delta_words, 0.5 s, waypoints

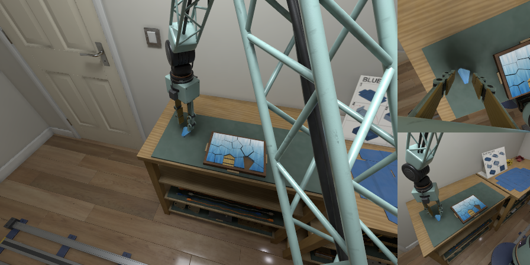R -64 598 623, 0 100 0, 71 0 -70, 58. Camera 674, 0 73 68, 100 0 0

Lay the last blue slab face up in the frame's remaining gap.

R left 1 down 32 away 2 tipaway 0
